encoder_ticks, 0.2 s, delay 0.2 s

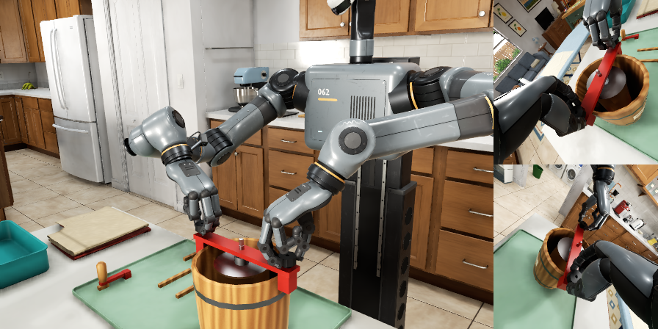R joints 45 31 -18 74 -108 87 128, 596 -77 236, -1 0 -100, 22 98 0, 23, tips 16 27 123, 25 66 125, 6 67 125, -13 41 61. L joints 72 73 -78 113 74 -44 27, 605 143 238, -1 1 -100, -80 60 1, 24, tips 18 -27 123, 25 -67 125, 6 -66 124, -13 -40 60. Torso joints 718. Camera 1134 516 576, -73 -63 -26, -65 76 -3
2560,2395,1840,2895,819,3039,3508,23,16,27,123,25,66,125,6,67,125,-13,41,61,2869,2876,1165,3339,2884,1551,2356,24,18,-27,123,25,-67,125,6,-66,124,-13,-40,60,718

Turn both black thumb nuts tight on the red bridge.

2480,2405,1871,3082,614,2970,3914,10,16,27,123,25,66,125,6,66,125,-13,41,61,2834,2811,1290,3177,3268,1444,1716,10,18,-27,123,25,-68,125,6,-67,124,-13,-41,60,717
